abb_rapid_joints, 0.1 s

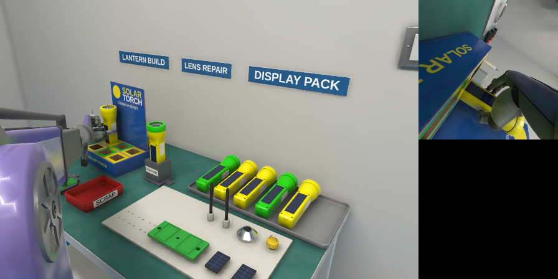R joints -60 72 310 -119 -24 39, 620 770 106, 99 3 -14, -3 100 2, 38, tips 16 21 122, 24 75 123, 7 74 123, -8 29 64, -18 30 56. Torso joints 689. Base. Camera 83 -202 490, 70 61 -37, 67 -75 2
MoveAbsJ [-59.9,72.2,309.9,-118.7,-23.8,38.6], vmax, fine, tool0;
g_MoveTo 38.3;
Set_thumb [15.6,21.2,121.9];
Set_index [23.8,74.5,123.1];
Set_middle [6.8,74.5,123.2];
Set_ring [-8.1,28.8,64.1];
Set_little [-17.9,30.5,56.2];
Set_torso [689.5];
Set_base [0.0,0.0,0.0];

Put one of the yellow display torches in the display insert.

g_MoveTo 38.7;
Set_thumb [15.5,22.0,121.6];
Set_index [23.8,75.5,123.1];
Set_middle [6.8,75.5,123.2];
Set_ring [-7.1,28.8,64.1];
Set_little [-16.2,30.5,56.3];
